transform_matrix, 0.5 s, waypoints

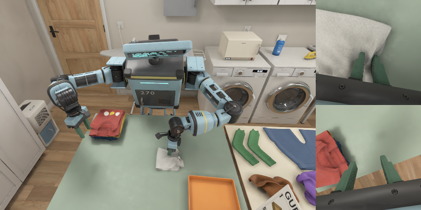R 490 -323 209, 3 14 -99, 98 -18 1, 49. L 443 105 15, 4 -14 -99, -100 5 -5, 17. Base. Camera 1083 93 869, -78 -6 -62, -7 100 -1
right matrix: 0.177 0.984 0.031 0.490 0.974 -0.179 0.138 -0.323 0.141 0.006 -0.990 0.209; gripper: 0.049
left matrix: -0.051 -0.998 0.040 0.443 -0.990 0.045 -0.136 0.105 0.134 -0.047 -0.990 0.015; gripper: 0.017
base: 0.000 0.000 0.000

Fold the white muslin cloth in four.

right matrix: 0.177 0.984 0.031 0.491 0.974 -0.179 0.138 -0.323 0.141 0.006 -0.990 0.209
left matrix: -0.049 -0.998 0.045 0.448 -0.990 0.043 -0.136 0.105 0.134 -0.051 -0.990 0.013; gripper: 0.004
